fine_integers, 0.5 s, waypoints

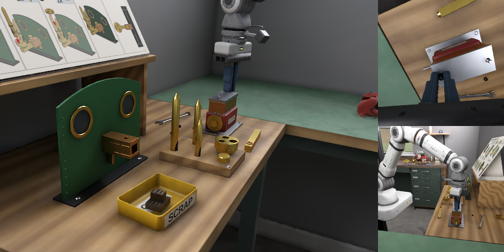R 634 -117 927, 0 0 -100, 10 99 0, 9. Camera 205 720 1132, 52 -79 -33, -82 -57 6
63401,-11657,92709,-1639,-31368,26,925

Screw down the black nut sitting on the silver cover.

63421,-11658,92687,-19110,-24903,27,23
